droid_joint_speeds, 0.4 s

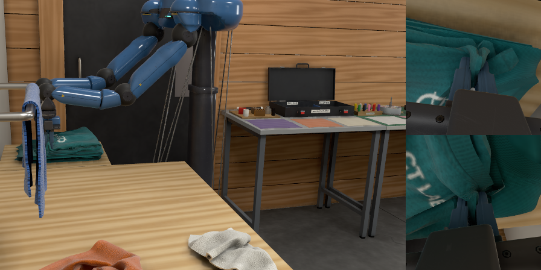R joints -20 46 47 0 -93 -67, 646 -8 867, 0 0 -100, 100 -5 0, 13. L joints -3 39 60 0 -99 91, 654 182 868, 1 0 -100, 100 -4 1, 12. Torso joints 672. Base. Camera 844 2135 1384, -40 -88 -23, -91 41 4

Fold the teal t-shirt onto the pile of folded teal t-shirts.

[0.01, 0.05, -0.08, 0.00, 0.03, -0.02, 0.60, 0.00, 0.05, -0.05, 0.01, 0.01, 0.00, 0.57, 0.001, 0.000, 0.000, 0.000]
